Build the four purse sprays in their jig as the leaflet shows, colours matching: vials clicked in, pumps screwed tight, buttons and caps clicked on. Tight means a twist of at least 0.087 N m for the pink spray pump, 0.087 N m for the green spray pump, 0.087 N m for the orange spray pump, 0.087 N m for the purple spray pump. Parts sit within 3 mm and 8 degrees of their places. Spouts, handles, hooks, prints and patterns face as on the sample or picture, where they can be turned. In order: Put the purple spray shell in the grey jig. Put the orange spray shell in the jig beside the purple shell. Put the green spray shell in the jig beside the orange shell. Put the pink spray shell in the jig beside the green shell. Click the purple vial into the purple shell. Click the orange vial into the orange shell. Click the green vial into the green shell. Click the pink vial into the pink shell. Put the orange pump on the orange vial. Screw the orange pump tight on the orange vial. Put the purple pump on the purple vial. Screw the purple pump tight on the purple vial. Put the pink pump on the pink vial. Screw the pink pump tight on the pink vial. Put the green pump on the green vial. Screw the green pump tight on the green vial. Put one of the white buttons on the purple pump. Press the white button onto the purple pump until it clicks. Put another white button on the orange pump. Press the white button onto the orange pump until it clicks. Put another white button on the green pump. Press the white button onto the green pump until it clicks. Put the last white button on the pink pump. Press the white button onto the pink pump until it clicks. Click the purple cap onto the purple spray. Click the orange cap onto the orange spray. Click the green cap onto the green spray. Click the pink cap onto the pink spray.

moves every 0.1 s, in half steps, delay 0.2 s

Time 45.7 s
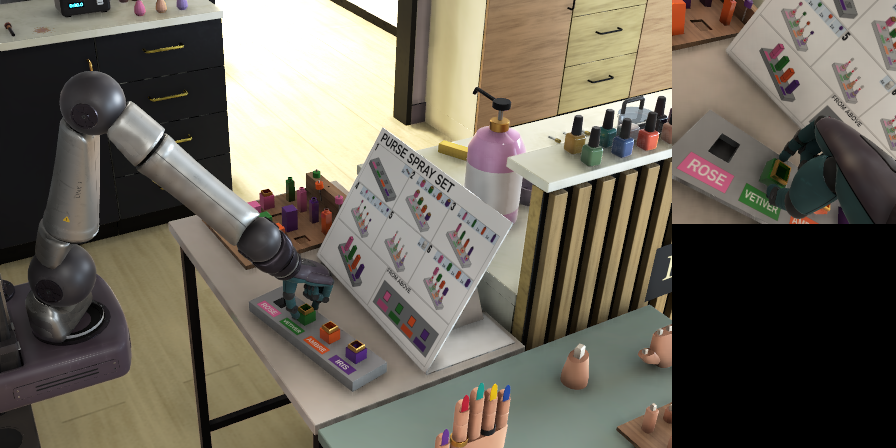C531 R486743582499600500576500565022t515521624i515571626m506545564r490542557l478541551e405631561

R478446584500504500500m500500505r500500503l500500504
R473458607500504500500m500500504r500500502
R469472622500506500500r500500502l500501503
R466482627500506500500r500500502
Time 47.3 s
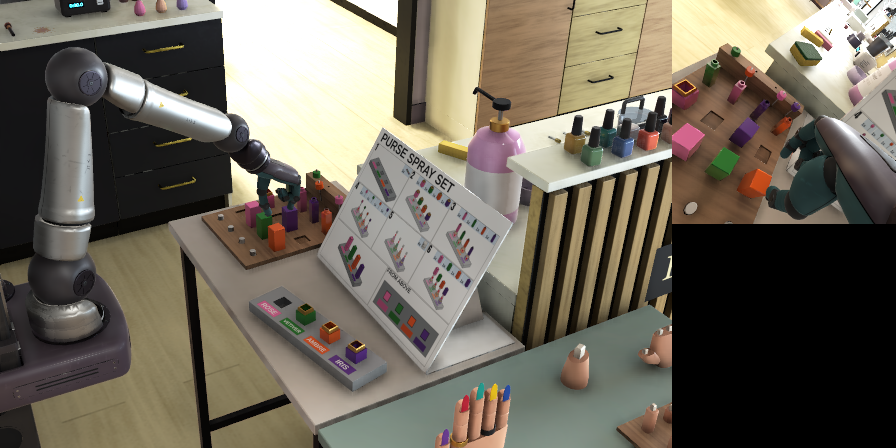C531 R468729656499600499585501553024t515520624i515574626m506543574r490540566l479539560e391630586

R467496629502508500500
R466500627500506500500
R468508623500506500500
R470514614
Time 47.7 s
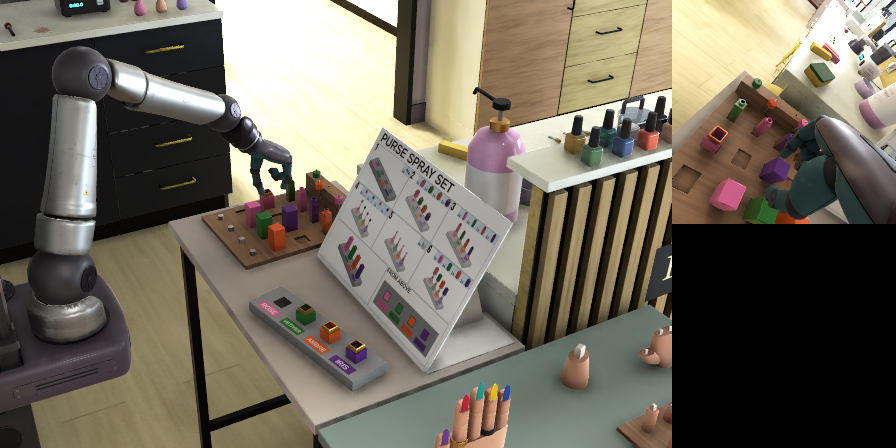C531 R463729678500600500588500548024t515520624i515574626m506543574r490540566l479539560e389635600

R477522586502504500500
R485526556
R491520528
hold
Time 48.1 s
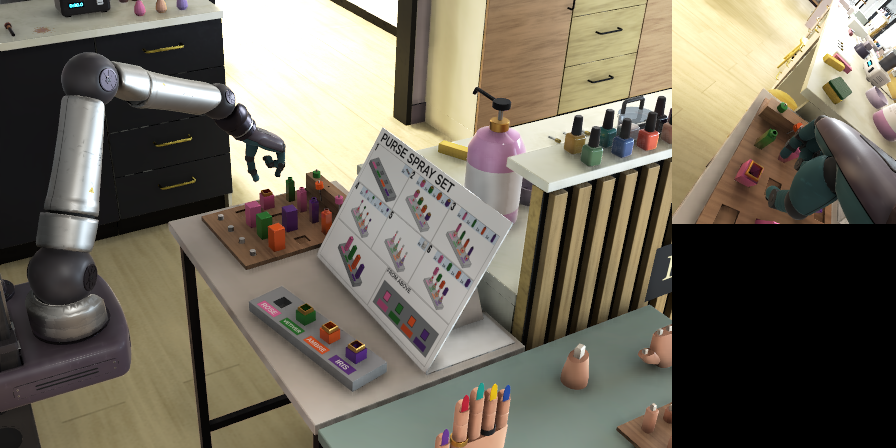C531 R458731696500600499589500546024t515520624i515574626m506543574r490540566l479539560e388642613

hold
hold
hold
R500512498
R499526496
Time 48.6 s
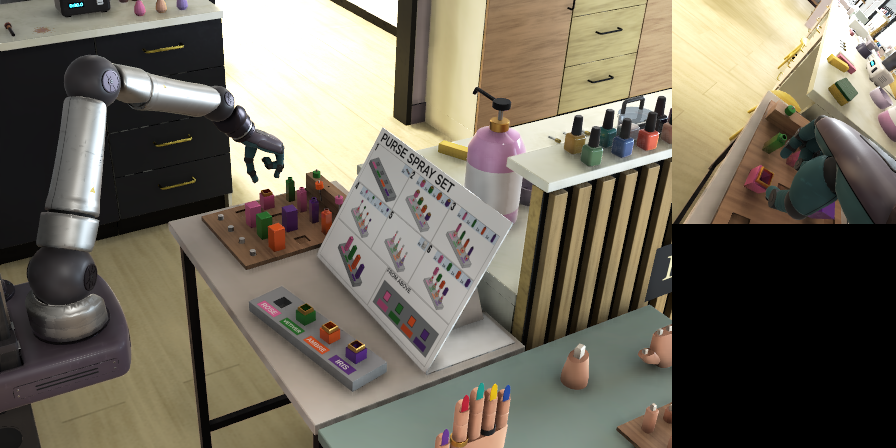C531 R457734699500600500589500546024t515520624i515574626m506543574r490540566l479539560e388645617

R499546496
R499558496
R499556496
R500546498
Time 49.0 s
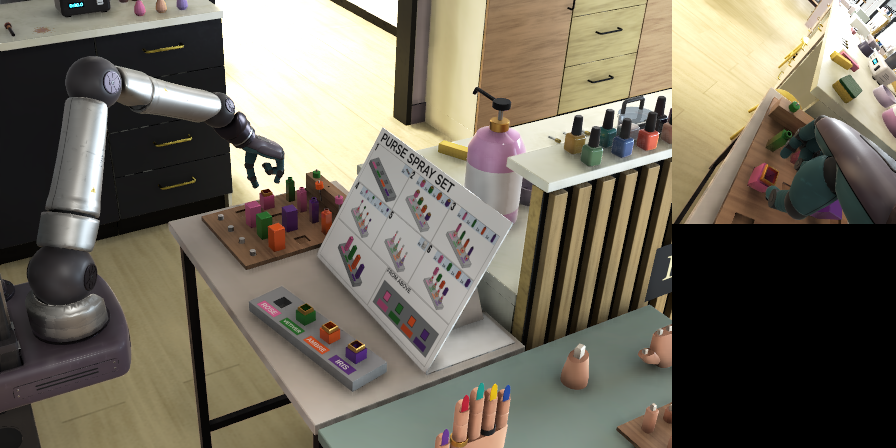C531 R457738699500600500589500546024t515520624i515574626m506543574r490540566l479539560e388646618

R500528498
hold
hold
hold
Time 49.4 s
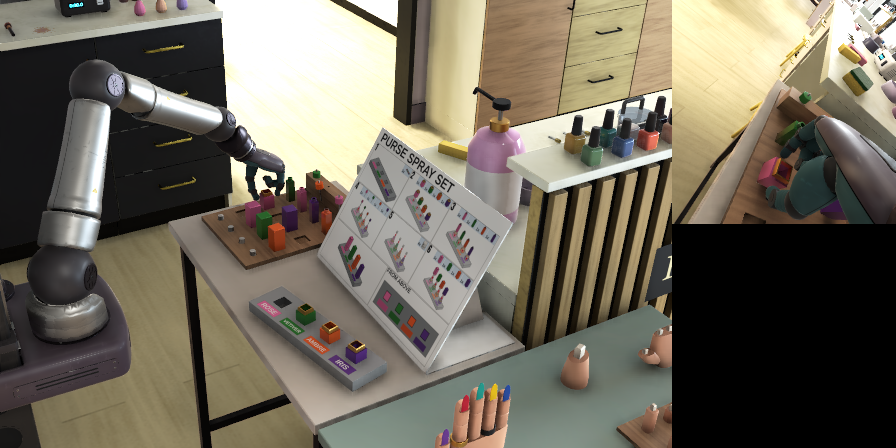C531 R457746699500600500589500546024t515520624i515574626m506543574r490540566l479539560e389649622

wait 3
R499498496
hold
hold
Rt500504500i500494499
hold
Rt500504500i500495500
Rt500504500i500497500
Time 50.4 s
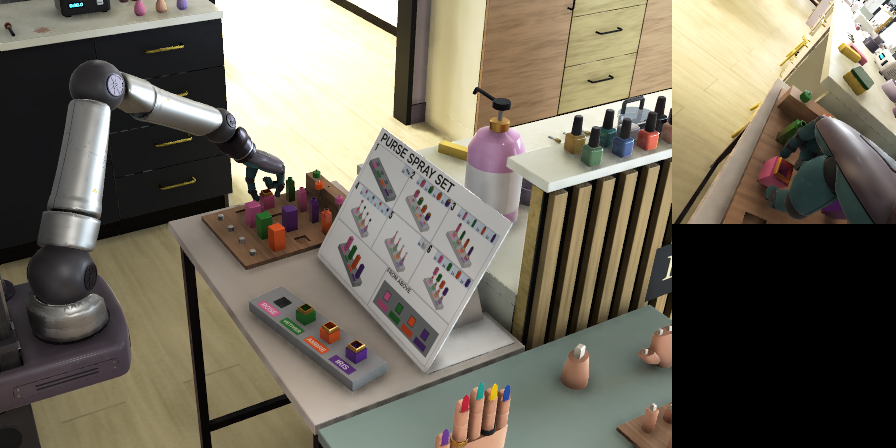C531 R457746698500600500589500546022t515521624i515572626m506543574r490540566l479539560e389649622

Ri500497500
Rt500503500i500496500
Rt500504500i500496500
Rt500502500i500498500
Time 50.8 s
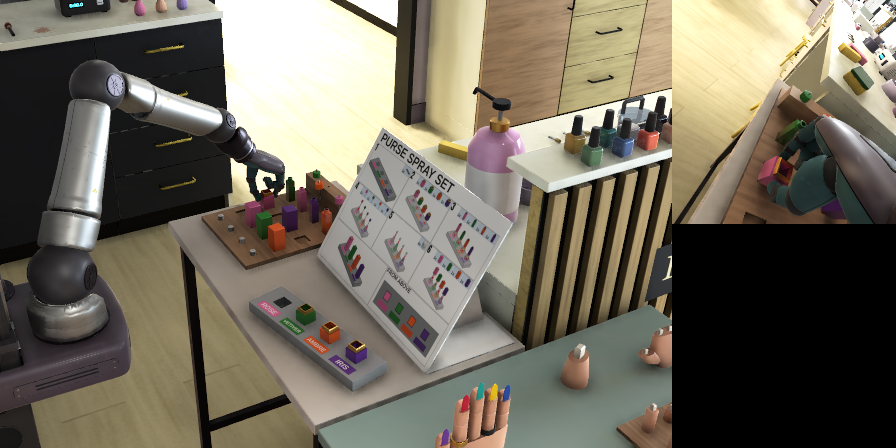C531 R457746698500600500589500546014t515526624i515567625m506543574r490540566l479539560e389649622

Rt501510497i501490497m500500498r500501498l500500498
Rt502518495i503483494m500500497r500500497
R499488496t502520494i503480493m500500497r500500497l501500497
R499472496t502521494i503480493m500500497r500500497
R500446488m500500497r500500497l501500497
R503422475498498500500m500500497r500500497
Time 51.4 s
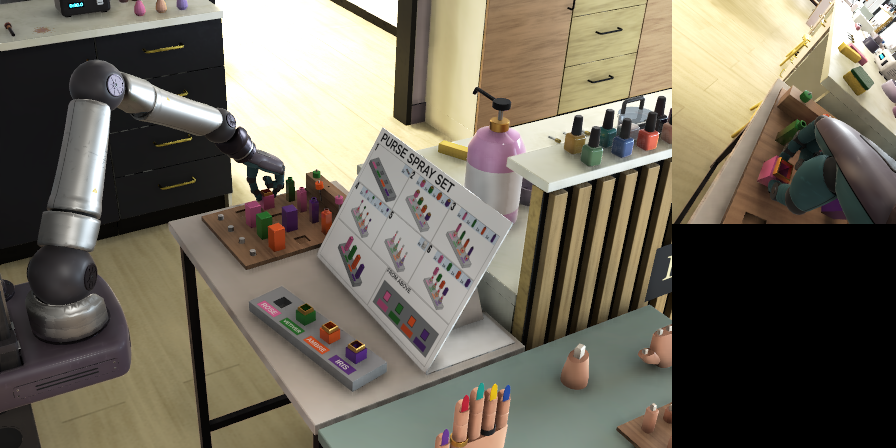C531 R457746698500600500589500546011t515528624i516564625m507543571r490540563l479539558e389649622

R508414447496496501500m500500497r500500497l500500498
R512422416496494501500m500500497r500501497l500500498
R517440391494494501500
R518460376494492499500m500500497r500501498l500501498
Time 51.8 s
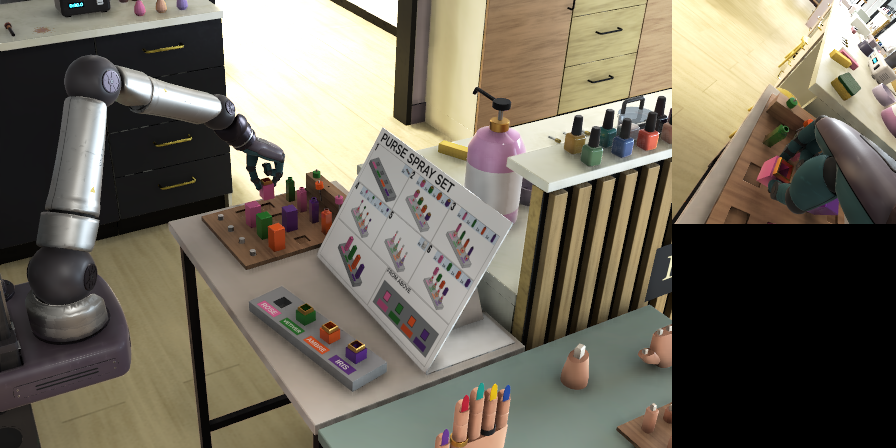C531 R458736695500600499589500546011t515528624i515564625m507543568r490540560l479539555e388644615

R519476370492492500500
R520488367492490502500
R520494365492490502500m500501499r499501499l500501499
R520498365492490502500
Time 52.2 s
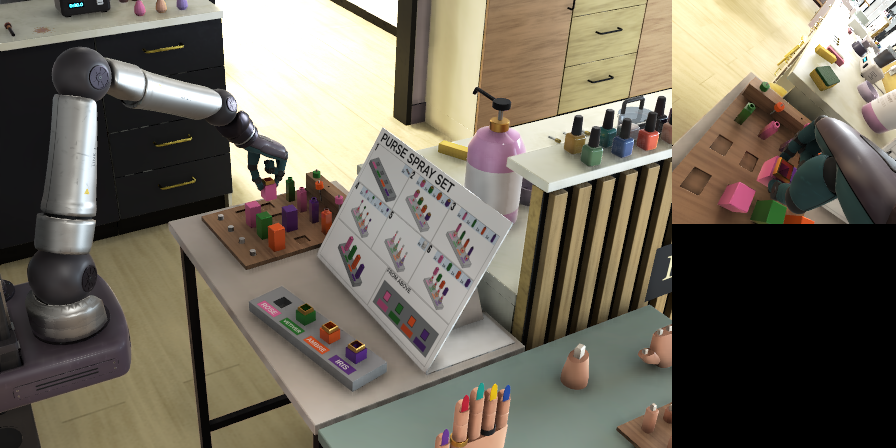C531 R461728676500600496587502550011t515528624i515564625m507543564r490541557l479540552e388635601

R520498365492490502500
R520500365492490502500m500501499r500502499l500501499
R520500365492490502500
R520502365492490502500
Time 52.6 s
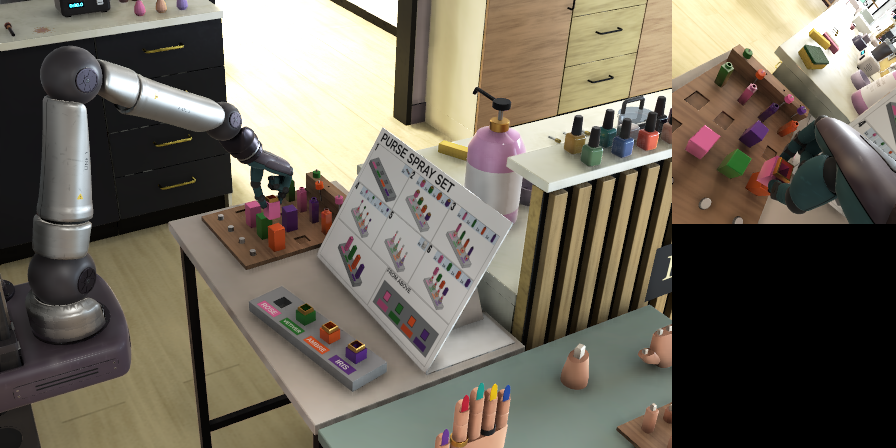C531 R465727654500600492584505555012t515528624i515564625m507544563r490542556l478541551e389630587

R520502365492490502500
R520504365492490502500
R520508365492490502500
R518514368492490502500
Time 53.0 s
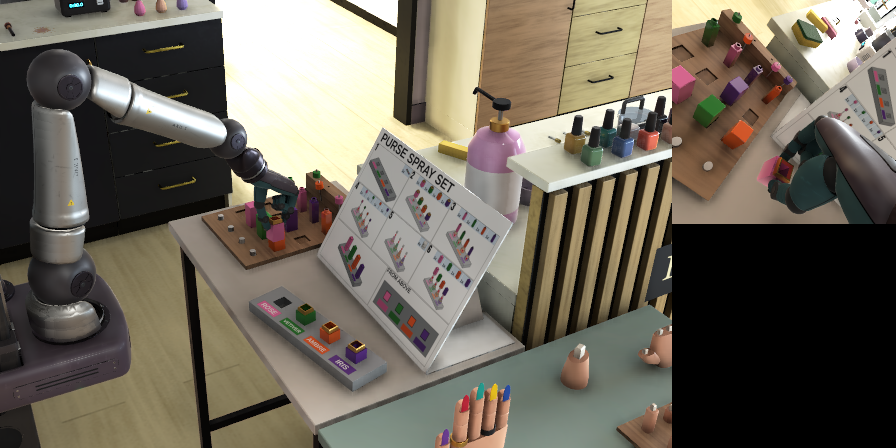C531 R468728632499599487580508559012t515528624i515564625m507545562r490543556l478542551e387628576

R518522374492492502500
R517534382494492501500
R516542405494494501500
R509546435
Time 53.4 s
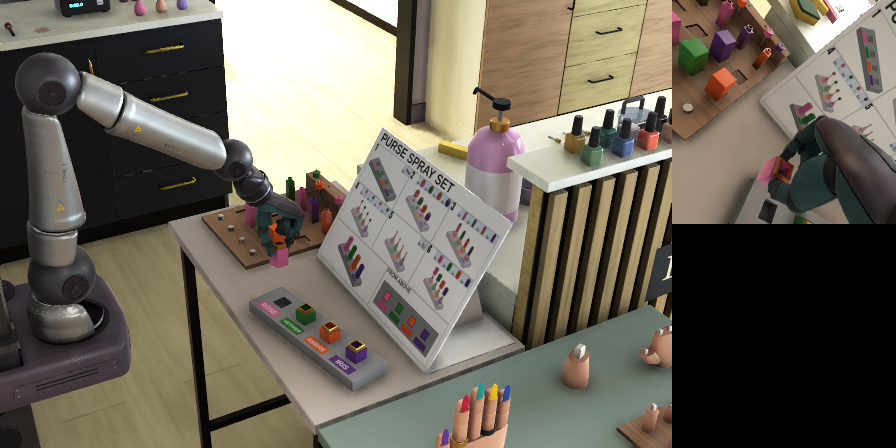C531 R471730610499599483577511563012t515528624i515564625m507545562r490543555l478542551e385627570

R505538464
hold
R498510492
R499502496
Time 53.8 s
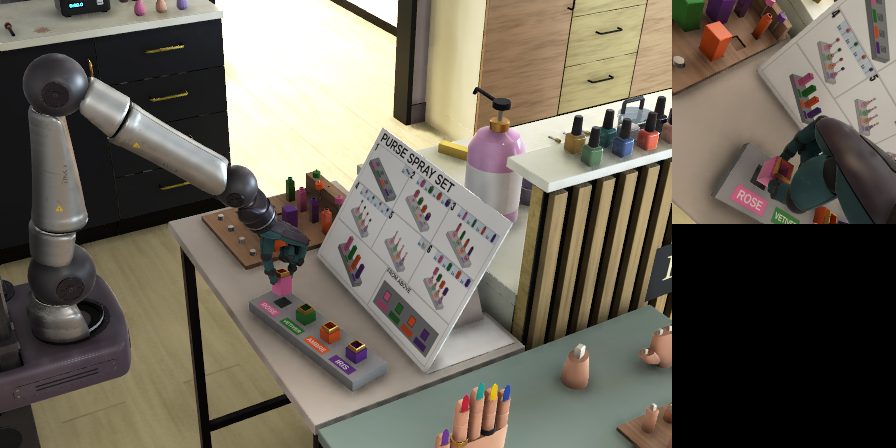C531 R474737598499598481575513564012t515528624i515564625m507545562r490543555l478542551e389627570

hold
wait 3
R498500500
hold
hold
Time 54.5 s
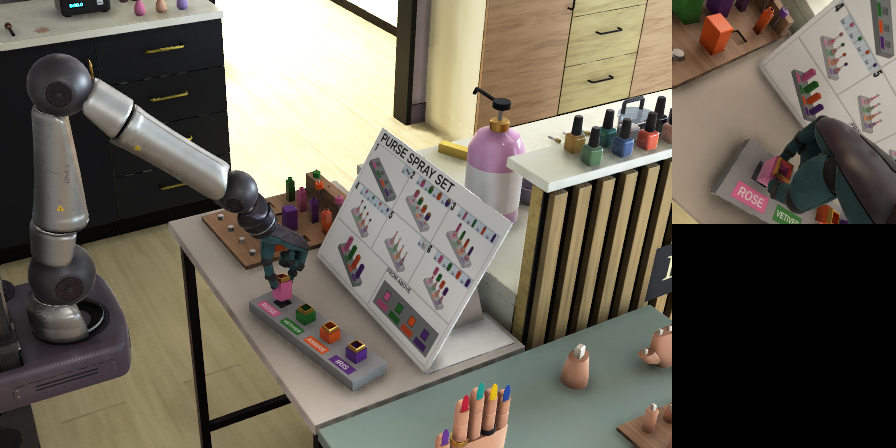C531 R474738597499598480575514564012t515528624i515564625m507545562r490543555l478542551e389628571

hold
R500504498
R500508498498500502500
R500512498
R500510498t501521493
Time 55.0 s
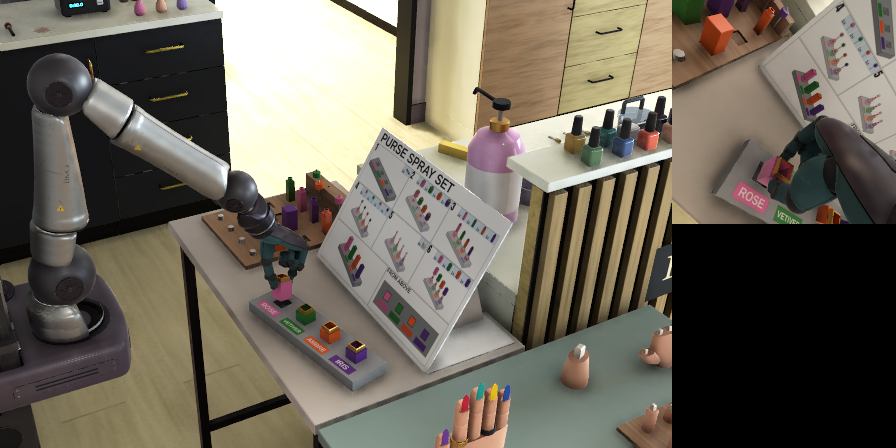C531 R474739597499598480575514565012t515528624i515564625m507545562r490543555l478542551e390628571

R500508498
R500506498
R500504502
R499502504
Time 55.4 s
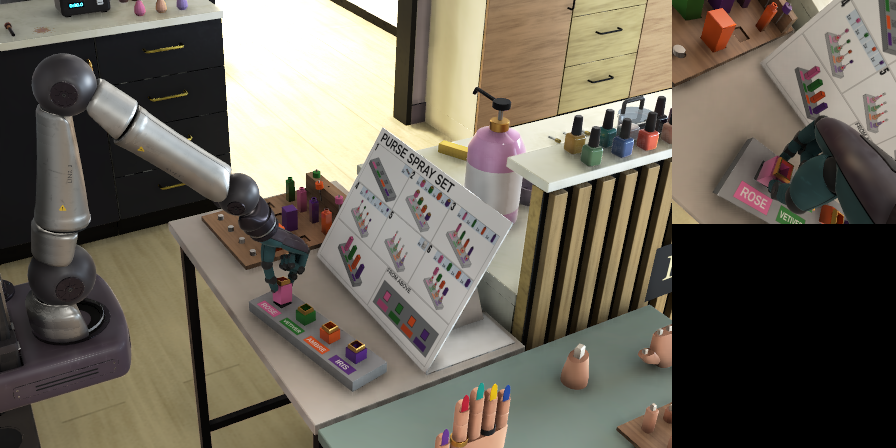C531 R474740597498598480575515564012t515528624i515564625m507545562r490543555l478542551e391628572

R499500504502500500500
R498500502504500499500
R499502496512500500500
R498504490520500500500
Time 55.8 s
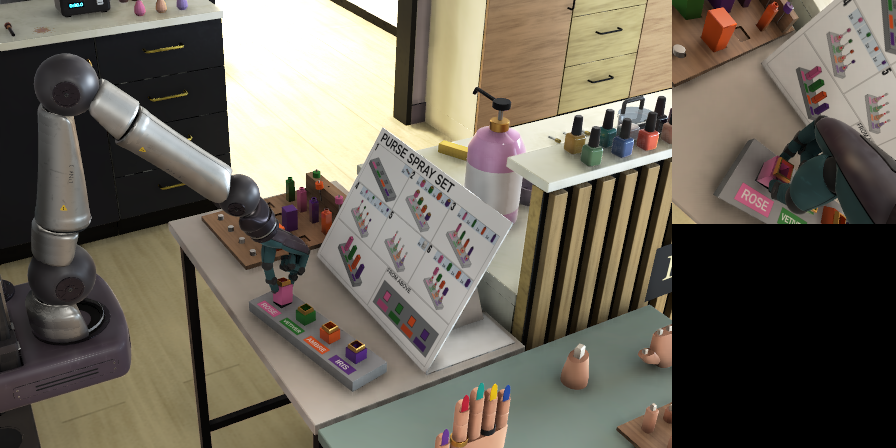C531 R474741598498598480575515564012t514528624i515565625m507545562r490543555l478542551e392628572

R497508484526500499500
R498512482530500498500
R499514486524500497500
R500516490
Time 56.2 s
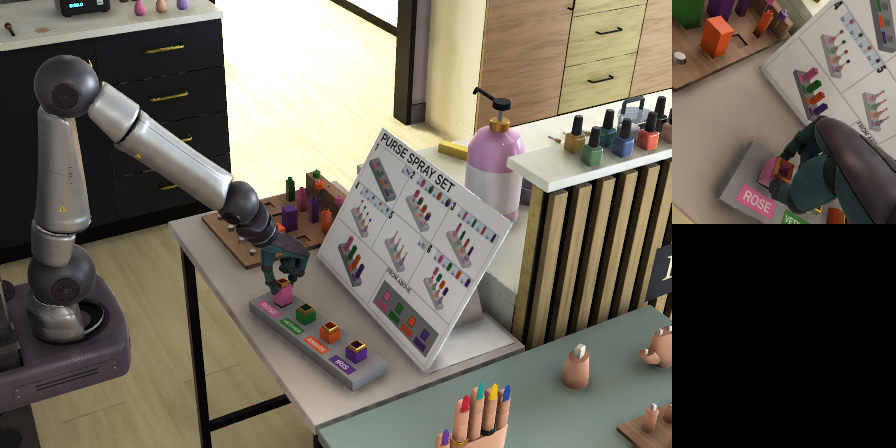C531 R473742597498599489575509565012t514528624i515564625m507545562r490543555l478542551e393628570

R499514496
R500512498
R500508498
hold
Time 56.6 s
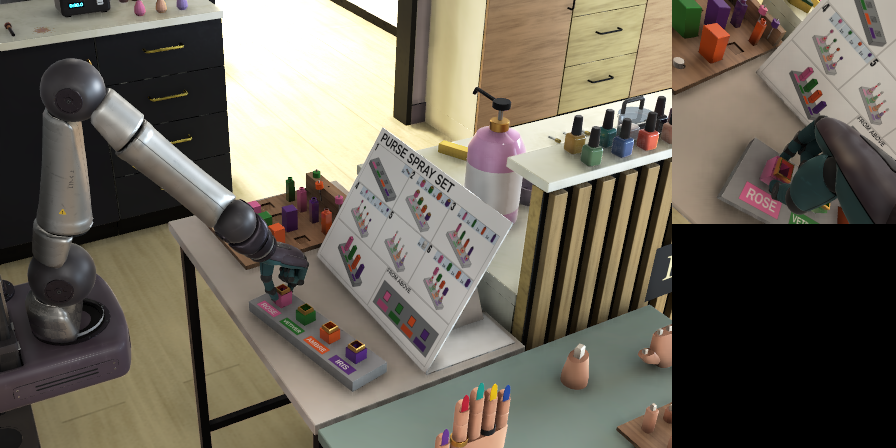C531 R473744596499600499575501566012t514528624i515565625m507545562r490543555l478542551e396628568

hold
hold
Rt502516496i502485496
R500498498t501505499i501495499
R500494498t500499500i500501500
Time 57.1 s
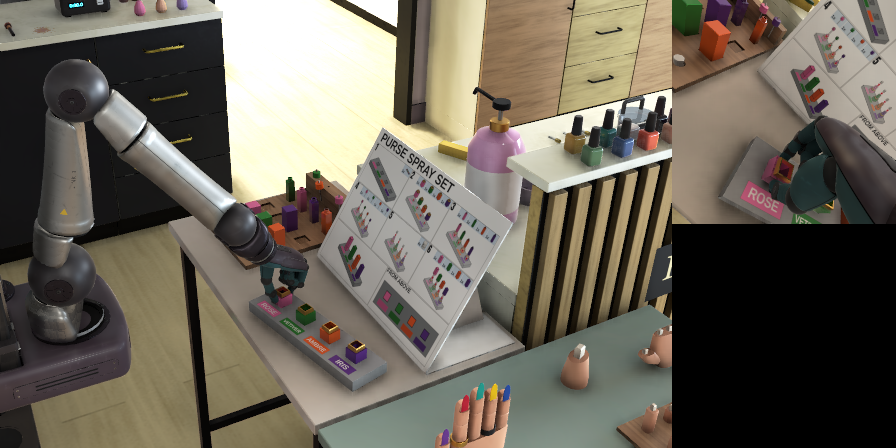C531 R474746596499600499575501566012t514528624i515565625m507545562r490543555l478542551e397629568

R500490498t500497500i500503500
R498476498t500495500i500504500
R498460502t500493500i500507500m500499505r500498504l500498503
R502438520502502500500i500505500m500498507
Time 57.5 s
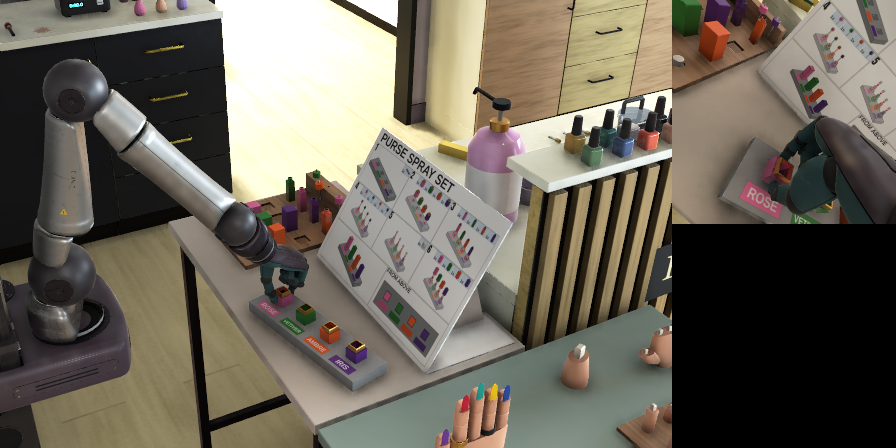C531 R474745596499600499575501566015t514526624i515567625m507545562r490543555l478542551e396629568

R506424542t501497500m500499508r500498507l501498506
R511428575500506500500m499500506r500500504l501500504
R515442603500508500500m499500505r500500502l501500502
R517462623500512500500m500500502r500500502l500500502
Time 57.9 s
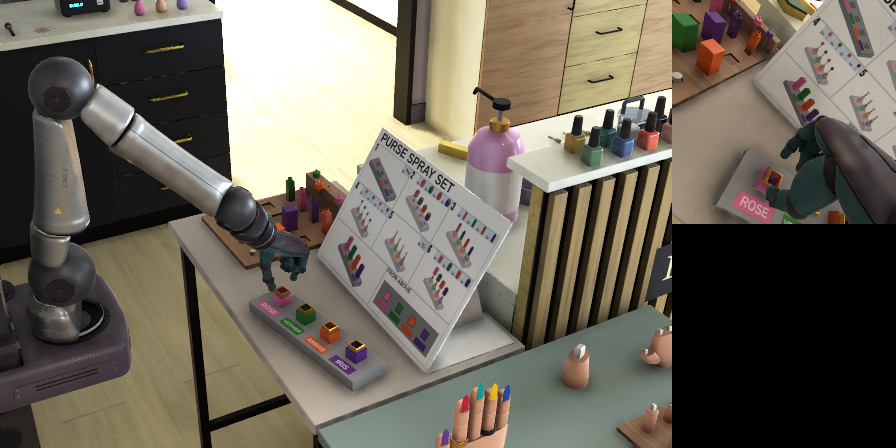C531 R474737599499600500576501566023t514520624i515573625m507543569r490541560l478540554e390627567

R519474633500514500500m500500502
R519484637502516498500r500500502
R519488637502516498500r500500502l500500501
R520492639502516498500
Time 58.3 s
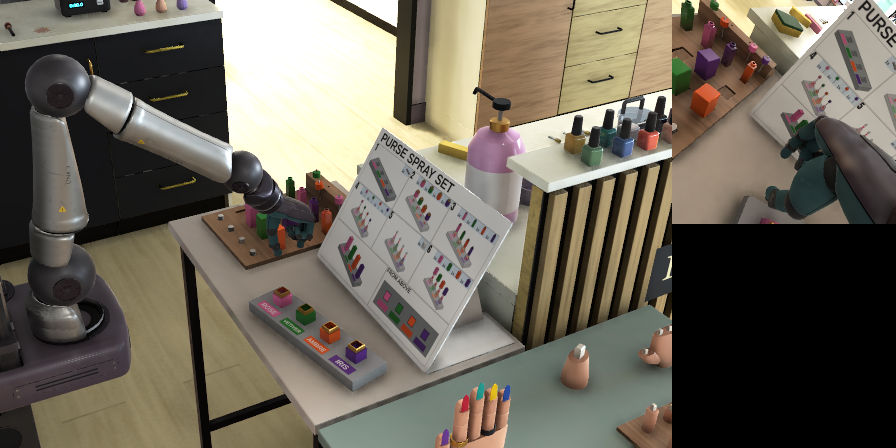C531 R477729617499600499579501561024t515520624i515573625m506543573r490541564l478540558e390628570

R519492637502518500500r500499501l501500501
R517494637502518500500r500499501e515528603
R519496637502516498500
R517498637502516498500
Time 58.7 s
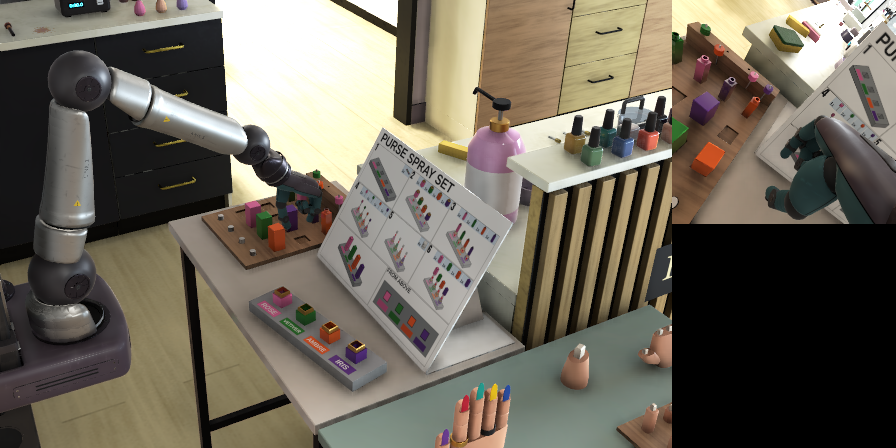C531 R480728640499600499584501554024t515520624i515573625m506543574r490541566l478540559e395630582

R519502635502514498500l500499500
R518508629502512500500
R516516619500510500500
R512524591
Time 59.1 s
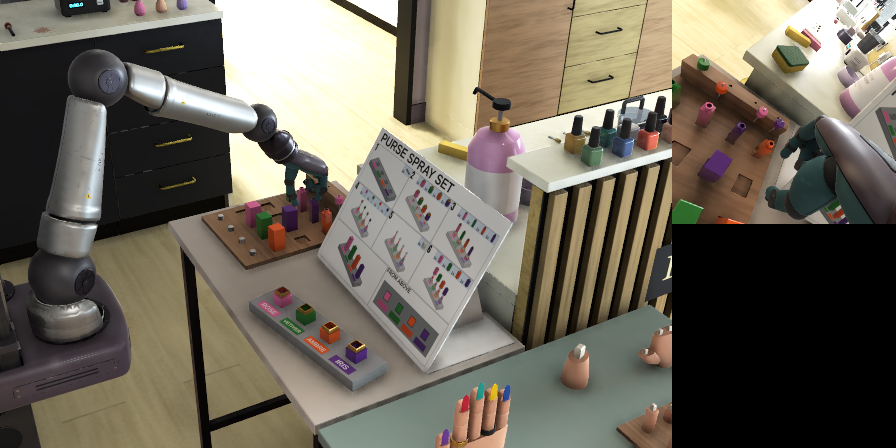C531 R484727663500600500589500546024t515520624i515573625m506543574r490540566l479539559e397636600

R506528560
R504520530502502498500
hold
R500502502
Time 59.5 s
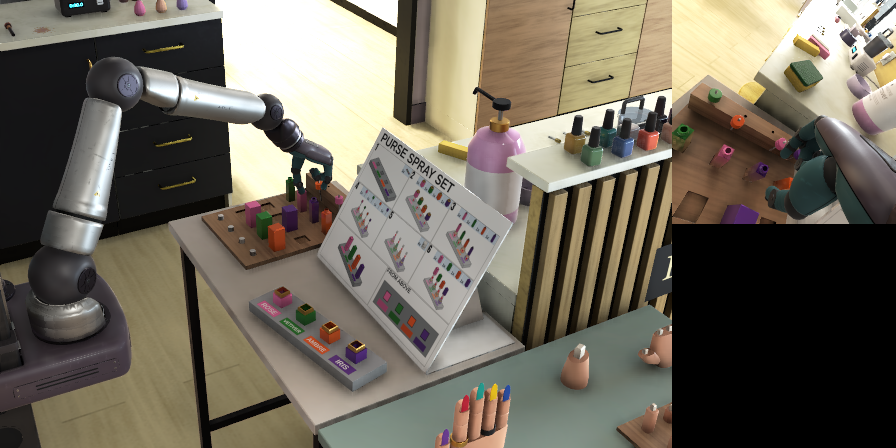C531 R486731680499600499591501542024t515520624i515573625m506543574r490540566l479539559e400644613

hold
hold
hold
hold
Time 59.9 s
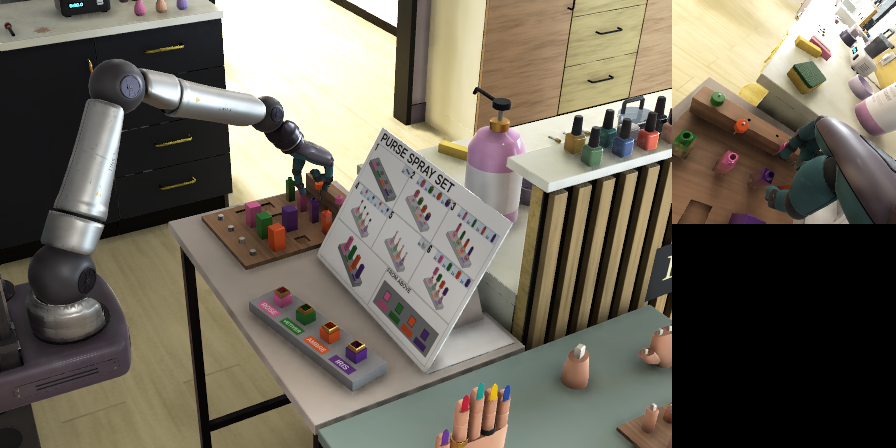C531 R486732682500600500591500542024t515520624i515573625m506543574r490540566l479539559e400646615

R499498496
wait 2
R499514496t500505500i500495500
R499532496
R499546496
R499546496t501508498i501491498m500500499r500500499
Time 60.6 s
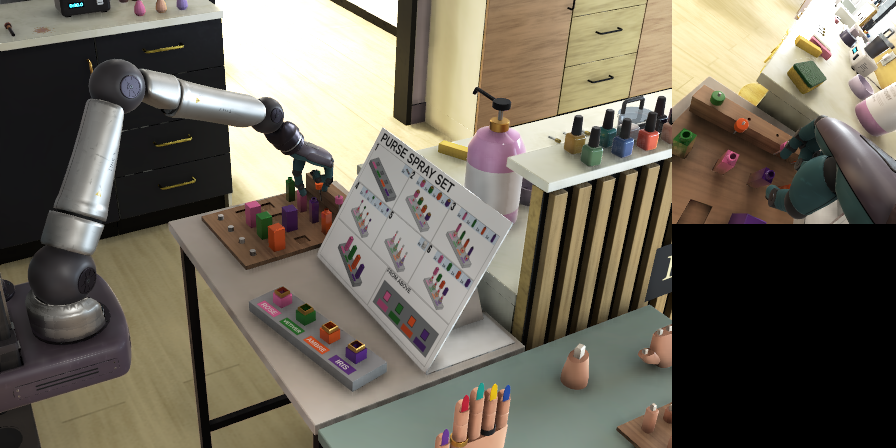C531 R486734681501600500591500542020t515522624i515571625m506543574r490540566l479539559e400646615

R500530498t500501500i500499500m500500501r500501500
R498516498t500507498i501492498m500500499r500500499l500501499
Rt499497501i499504501m500500501r500500501l500500501
Rl500500501
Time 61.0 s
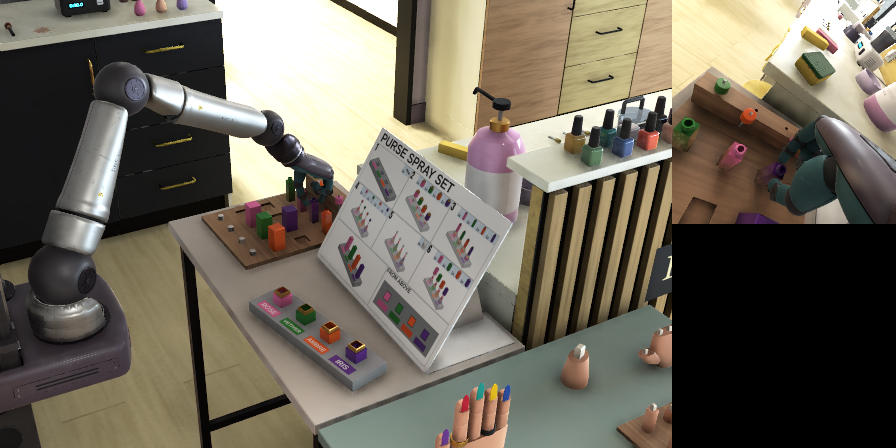C531 R486740681500600500591500542012t516527623i516566625m506543574r490540566l479539559e401648617

Ri499505501
hold
Rt500505500i500495500r500500499
Ri500495500
Ri500495500
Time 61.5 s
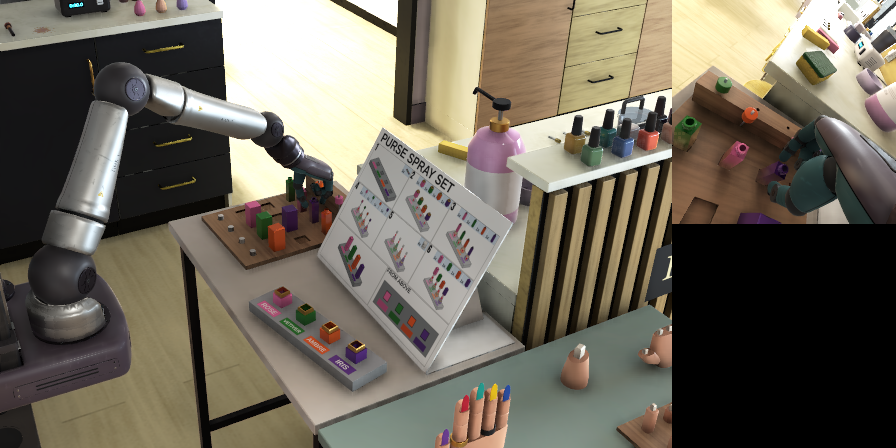C531 R486741681500600500591500542016t515525624i515568625m506543575r490540567l478539560e401648618

Rt500504500i500495500
Ri500495500
Rt500503500i500495500
Rt500501500i500498500
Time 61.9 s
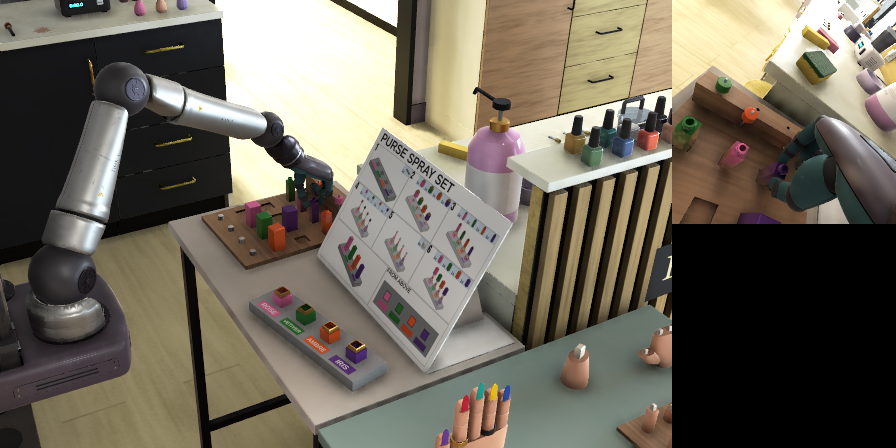C531 R486741681500600500591500542007t515531624i515563626m506543574r490540566l478539560e401648618

Rt502514495i503485494m500500498r500500499l501500498
Rt503528488i505472486m500500497r500500497l501500497
Rt505537482i508465480m500500497
R499488496t505536482i506466481m500500497r500500497l501500497
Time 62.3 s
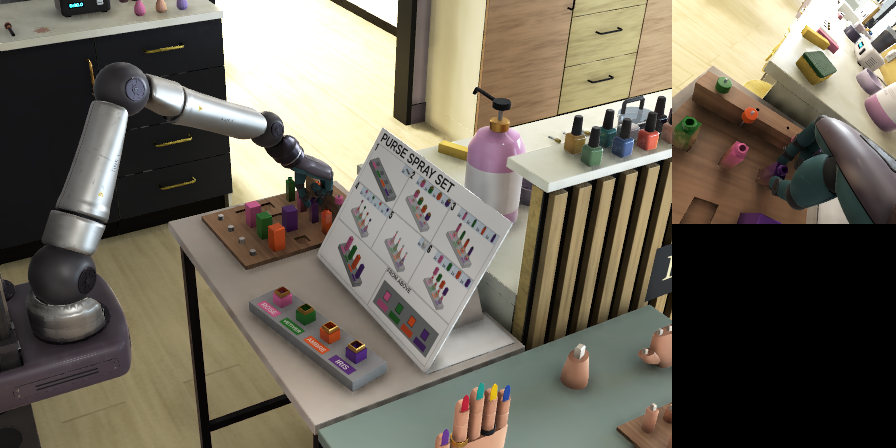C531 R486741681500600500591500542004t515532624i516559626m506543574r490540566l479539560e401648618

R499470496m500500497r500500497
R500444492t506536482m500500497l501500498
R500416482500498500500i507466480m500500497r500500497l500500498
R502400459498496500500
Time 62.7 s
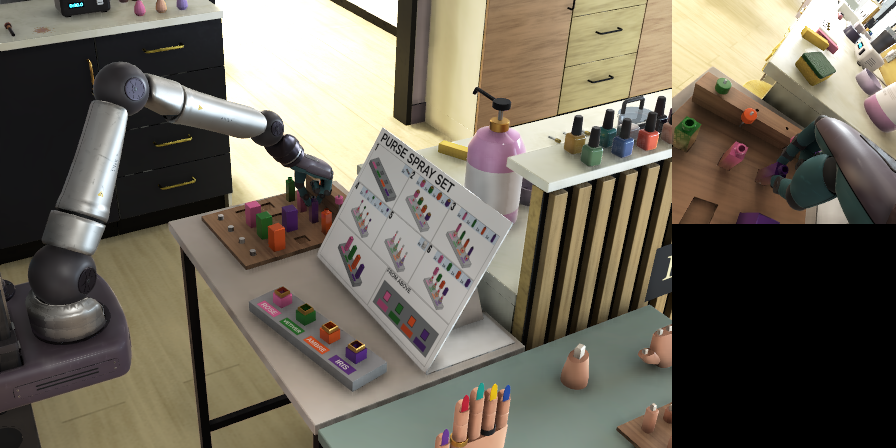C531 R486740681500600500591500542002t514534624i516558625m506543570r490540562l479539556e401648617

R504400430496494501500m500500497r500501497l500500498
R507418403494494501500
R507440382492492502500m500500497l500501498
R507462370492492502500r499501499
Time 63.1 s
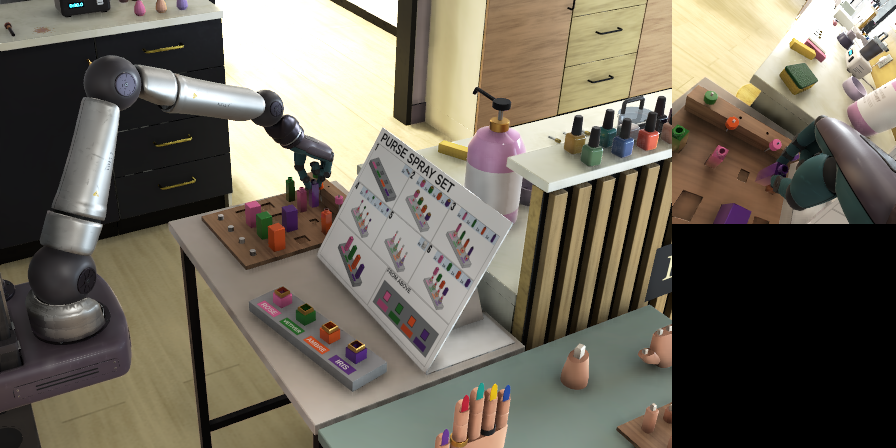C531 R486725676500600499590500543002t514534624i516558625m506544567r491540559l479539554e399641609

R507480364492490502500
R509492362492490502500m500501498r499501499l500501499
R511498363492490502500
R513500361492490502500
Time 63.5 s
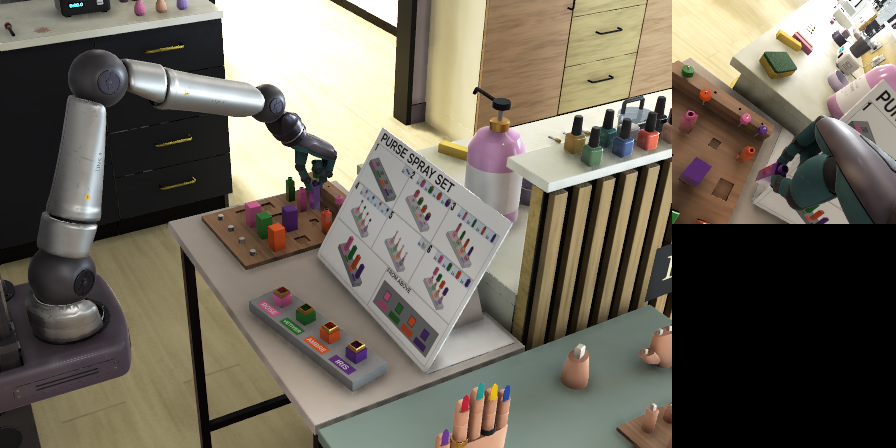C531 R488718656500600495588502547002t514534624i516559625m506544564r490541557l479540552e397634595

R515502362492488502500r500502499l500501500
R517502362492488502500
R520502363492488502500
R523502363492488502500
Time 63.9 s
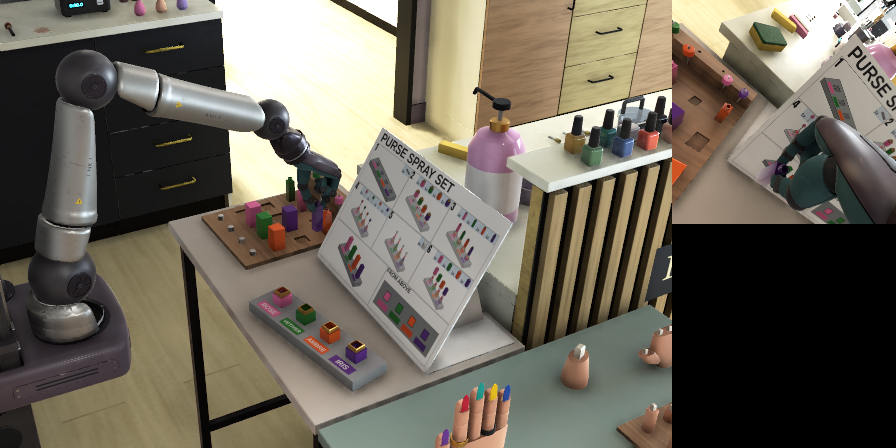C531 R490718633500600490585505552003t514534624i516559625m506545563r490542556l478541551e396631583

R526502364492488502500
R530502363492488502500
R532502365492488502500
R536502364490488502500
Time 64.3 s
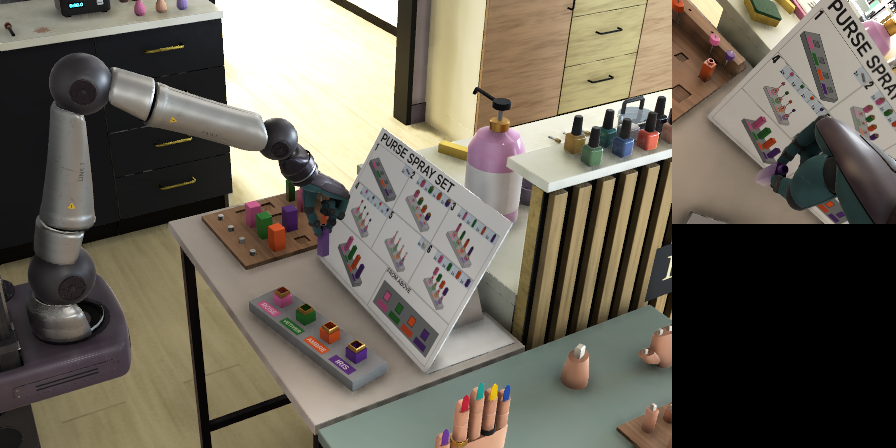C531 R494718611499599486581509558003t514534624i516559625m506545563r490543556l478542551e396629576

R538502366490490502500
R538504366492490502500
R539508368492492502500
R537514370492492502500e550514486
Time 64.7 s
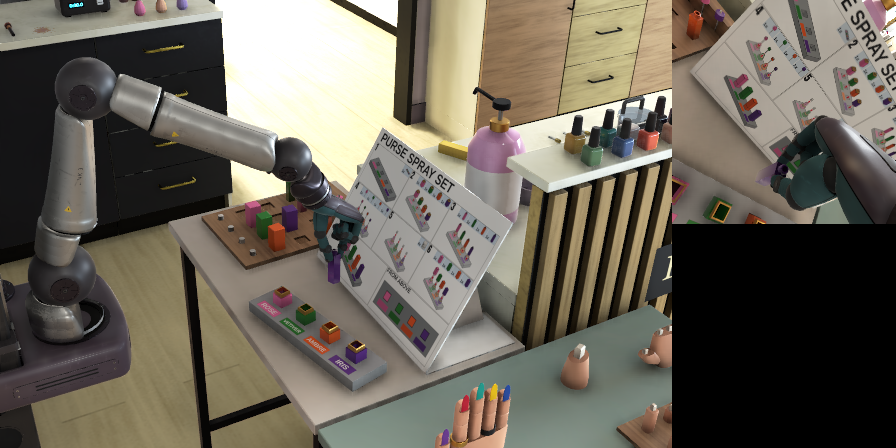C531 R500719589499598481577512562003t514534624i516558625m506545563r490543556l478542551e400630572

R536520376492494502500
R530526396494496501500t507536482i507466481
R520532427496496501500
R511528455
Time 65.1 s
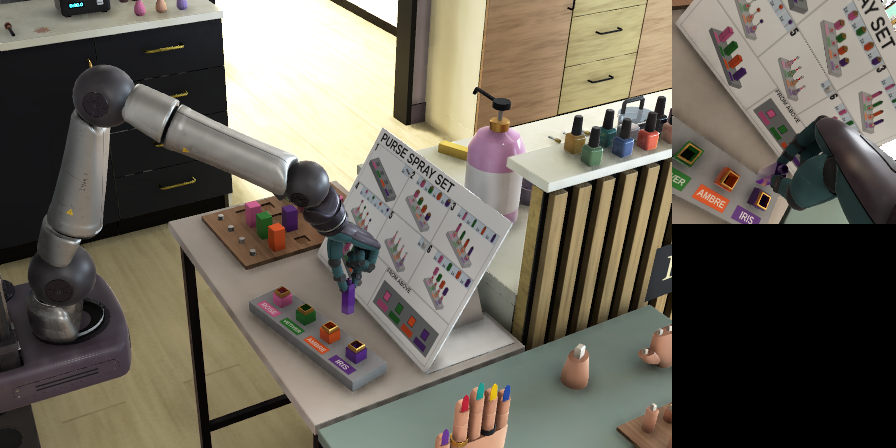C531 R507721567499597477574516565003t514534624i516558625m506545563r490543556l478542551e408632569

R504518479498498498500
hold
hold
hold
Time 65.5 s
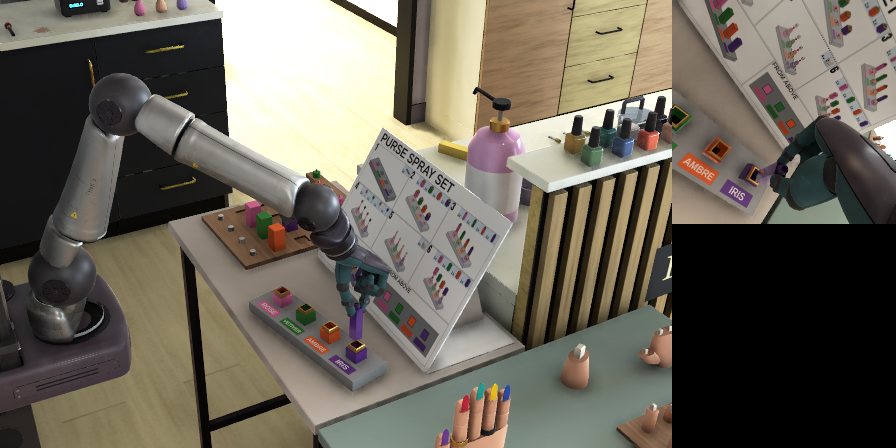C531 R510726557499597475573518566003t515534624i516558625m506545563r490543556l478542551e414634567

hold
hold
hold
R498498502
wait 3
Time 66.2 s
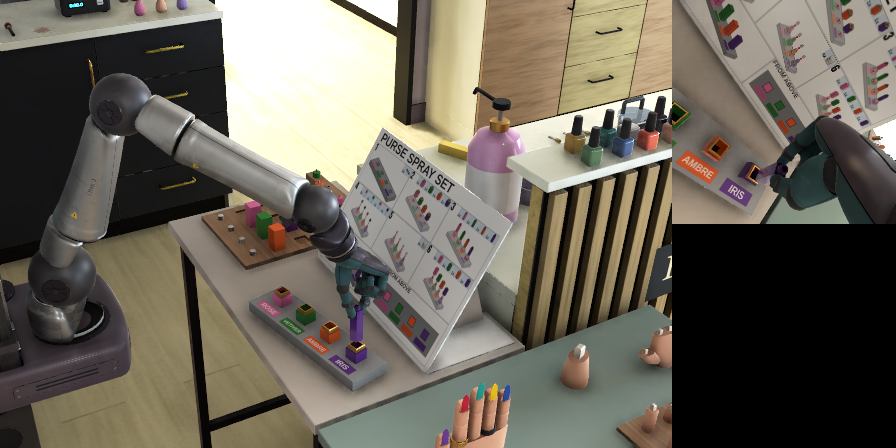C531 R510726557500597475573518566003t515534624i516558625m506545563r490543556l478542551e414634567

R498504500502506500500
R498510500502510500500
R498514500
R498512500
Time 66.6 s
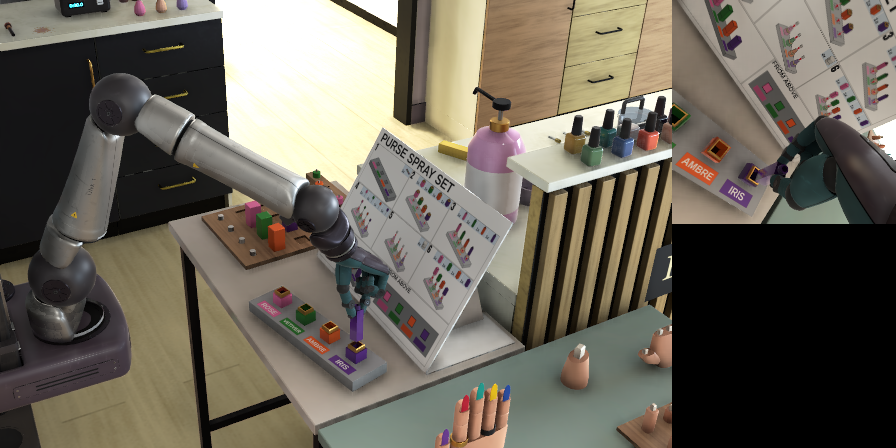C531 R510726558499597475574517565003t515534624i516558625m506545563r490543556l478542551e414634567

R498510498
R498506500
hold
R499500504
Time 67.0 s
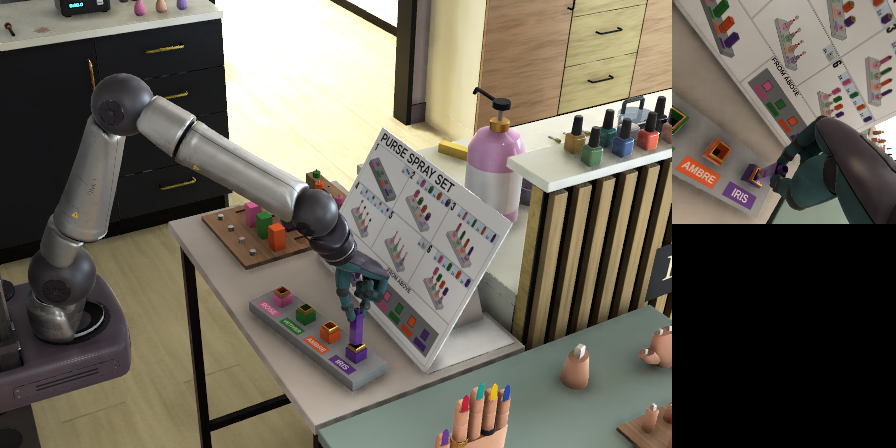C531 R510728558499597475576517563003t515534624i516558625m506545563r490543556l478542551e414634568

R499500504502500500500
R498500502504500499500
R498500492514500499500
R497502484524500499500
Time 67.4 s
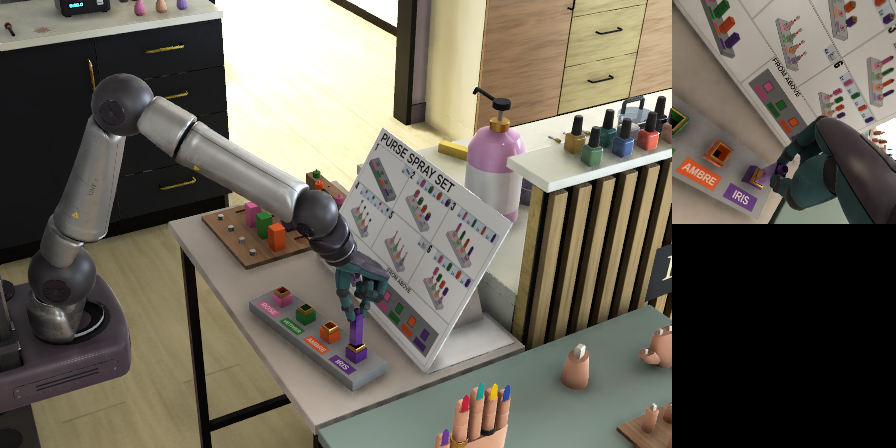C531 R510729558499597476576517563003t515534624i516558625m506545563r490543556l478542551e415634568

R497506476535500499500
R498510472538500498500
R499516476532500498500
R499524484520500498500
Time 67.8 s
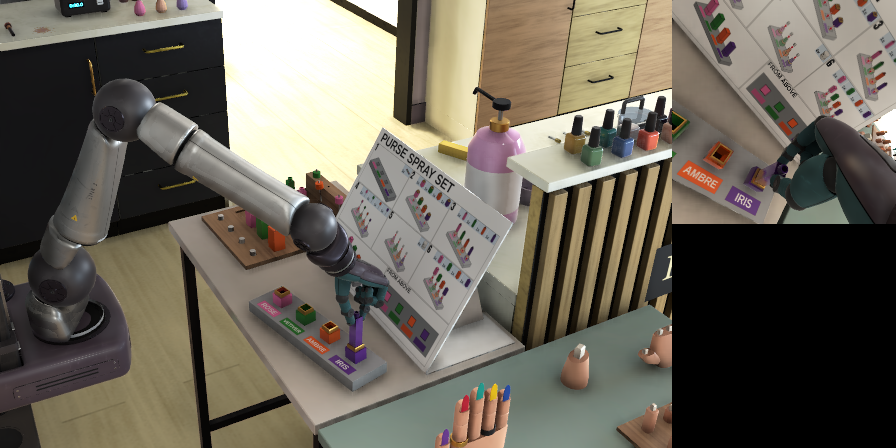C531 R510730557499599489576508565003t515534624i516558625m506545563r490543556l478542551e416635564

R499532494
R498536498
R498536498
R498532498
